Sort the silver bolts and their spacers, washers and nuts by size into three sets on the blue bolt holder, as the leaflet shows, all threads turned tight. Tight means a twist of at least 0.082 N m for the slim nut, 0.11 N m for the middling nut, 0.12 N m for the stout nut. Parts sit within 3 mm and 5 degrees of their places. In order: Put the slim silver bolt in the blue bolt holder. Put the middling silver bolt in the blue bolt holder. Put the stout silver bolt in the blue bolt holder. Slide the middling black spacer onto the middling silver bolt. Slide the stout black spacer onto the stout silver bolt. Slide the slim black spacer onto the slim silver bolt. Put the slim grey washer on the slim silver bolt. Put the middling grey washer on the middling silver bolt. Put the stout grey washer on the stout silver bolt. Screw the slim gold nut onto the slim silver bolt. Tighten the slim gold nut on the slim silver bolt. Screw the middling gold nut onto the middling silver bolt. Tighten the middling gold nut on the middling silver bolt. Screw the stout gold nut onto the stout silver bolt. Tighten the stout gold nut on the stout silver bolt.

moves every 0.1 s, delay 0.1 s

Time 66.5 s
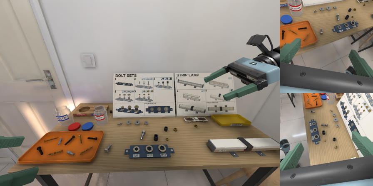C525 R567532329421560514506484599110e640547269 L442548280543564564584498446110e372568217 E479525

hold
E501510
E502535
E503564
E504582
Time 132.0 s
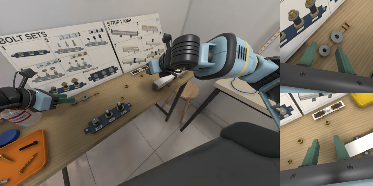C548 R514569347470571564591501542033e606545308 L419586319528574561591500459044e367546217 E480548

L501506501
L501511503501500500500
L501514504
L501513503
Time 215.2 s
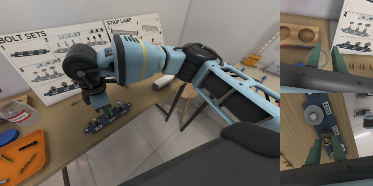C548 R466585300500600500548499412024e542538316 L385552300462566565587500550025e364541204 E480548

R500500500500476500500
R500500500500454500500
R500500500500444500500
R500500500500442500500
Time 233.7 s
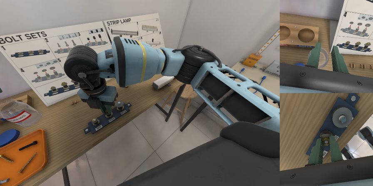C548 R466586300501600499597499476016e542540316 L385553300462566565587500550025e364541203 E480548

R499500500500558500500
R499500500500554500500
R499500500500534501500
R499500500500513501500
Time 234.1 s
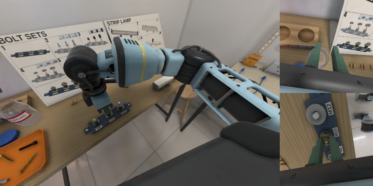C548 R466586300501600499551499414016e541540316 L385553300462566565587500550025e364541203 E480548

hold
R500500501500502500500
hold
R500500500501500500500
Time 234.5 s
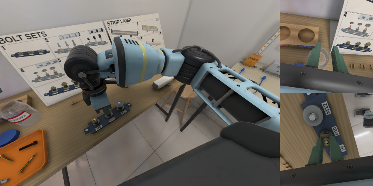C548 R466586300501600499546499411016e542540316 L385553300462566565587500550025e364541203 E480548

R500500500501495500500
R500500500500490500500
R500500501500489500500
R500500501500490500500
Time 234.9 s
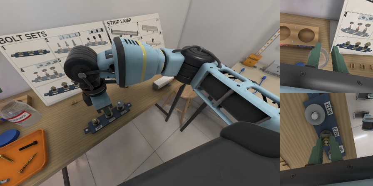C548 R466586300501600499555499416016e542540316 L385553300462566565587500550025e364541204 E480548

R500500500500494500500
hold
hold
R500500500500500500518
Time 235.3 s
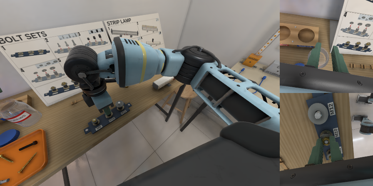C548 R466586300501600499561499421016e542540316 L385553300462566565587500550025e364541203 E480548

hold
hold
hold
R500495501500497500500
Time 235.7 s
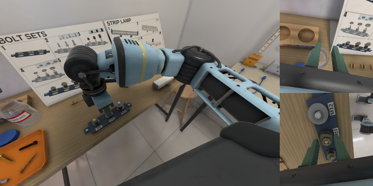C548 R466586300501600499561499421034e542540316 L385553300462566565587500550025e364541203 E480548

R500486502500493500500
R502479506500484500500
R504477513501471500500
R506480519500463500500
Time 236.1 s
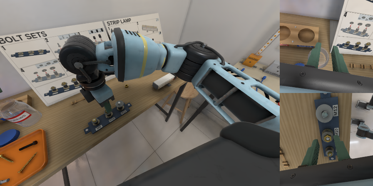C548 R467580302501600499574499433034e542538316 L385553300462566565587500550025e364541204 E480548

R507485521500460500500e510490502
R507489522500459500500e510481501
R507492522500460500500e510486501
R506494522501459501500e507494501
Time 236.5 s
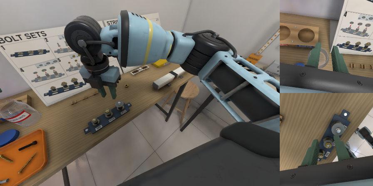C548 R470573311501600499599499487034e545532316 L385552300462566565587500550025e364541203 E480548

R507498521501459500500
R507498521500459500500
R506500521500459500500
R506501521501459500500
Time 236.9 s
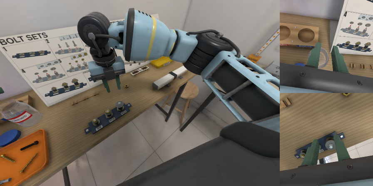C548 R472573321500600499588500547034e548532317 L385554300462566565587500550025e364541203 E480548

R507502520501459500500
R507503520500460500500
R506504520500460500500
R506505521501459500500
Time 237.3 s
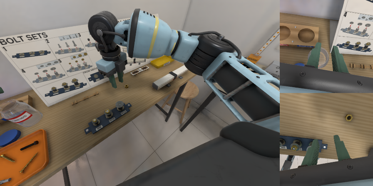C548 R475574330500600499545501589034e550533318 L385554300462566565587500550025e364541203 E480548

R506507521501459500500
R507509520500459500500
R507512520500459500500
R506516520501459500500
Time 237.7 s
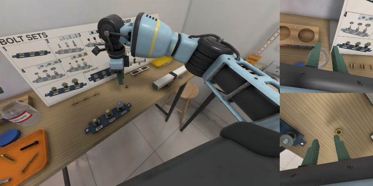C548 R478578339500600499485501599034e552535318 L385554300462566565587500550025e364541203 E480548

R505519519501460500500
R505520516501465500500
R503519510500473500500
R502513505500483500500
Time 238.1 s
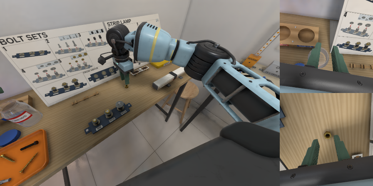C548 R480586346500600500436500577034e553539318 L385554300462566565587500550025e364541203 E480548

R500506502501492500500
hold
hold
R500506499
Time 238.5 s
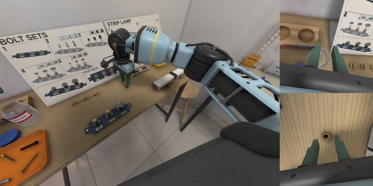C548 R481588347500600500427500569034e553540318 L385554300462566565587500550025e364541203 E480548

R501512499499501499500
R501515499
R500513499500500500500
R500511500
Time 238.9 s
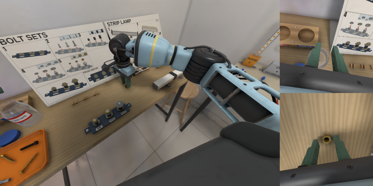C548 R481593347501600499428501569034e552542318 L385554300462566565587500550025e364541203 E480548

R500508500
hold
hold
hold
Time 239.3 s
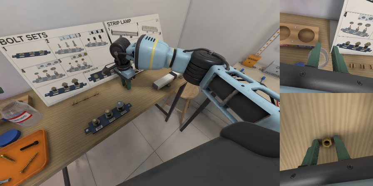C548 R481596346500600500428501569034e553544318 L385554300462566565587500550025e364541203 E480548

R500500501500500500482
hold
R500500500
hold
R500494499500496500500
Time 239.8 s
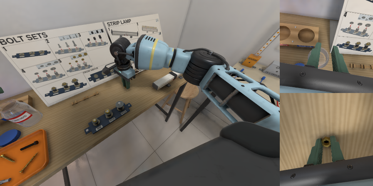C548 R481596347500600500428501569019e553544318 L385554300462566565587500550025e364541203 E480548

R500483497500488500500
R499476492500478500500
R499476485500467500500
R499480480500459499500
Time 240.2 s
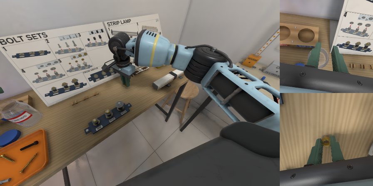C548 R481590345500600500417500555019e553541318 L385554300462566565587500550025e364541203 E480548

R498484478500457499500
R498488477500457500500
R498490478500457500500
R498492477499457499500
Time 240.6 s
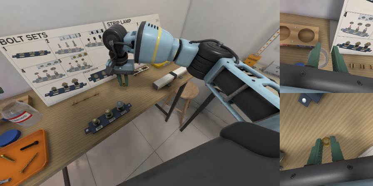C548 R480583336500600500400500495019e555538319 L385554300462566565587500550025e364541203 E480548

R498494476499457499500
R498495476500457500500
R498496476500457500500
R497498474499457500500
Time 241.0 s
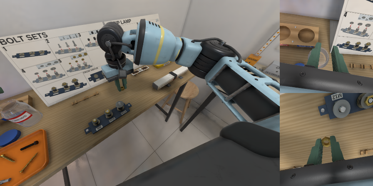C548 R479580326500600500424500435019e555537319 L385554300462566565587500550025e364541203 E480548

R497500472499457499500
R498502473500461499500
R498504475500468500500
R499505482500479500500
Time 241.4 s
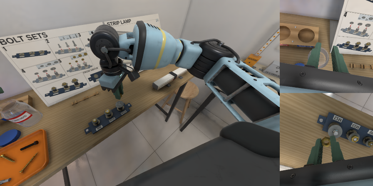C548 R478579314501600500477500403019e554538318 L385554300462566565587500550025e364541203 E480548

R499503493500491500500
hold
R500500500
hold
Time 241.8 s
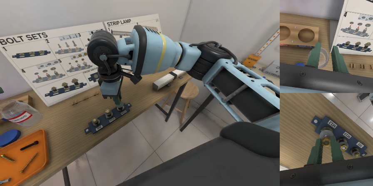C548 R478581309501600500496500400019e553539318 L385554300462566565587500550025e364541203 E480548

R500501500499500500496
R501503499
R501505499
R500505500
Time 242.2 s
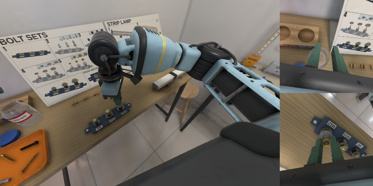C548 R478581309501600499496499400018e554539318 L385554300462566565587500550025e364541203 E480548

R500505500
R500504500
R500503500501513500500e501497500
R500501500501535500500
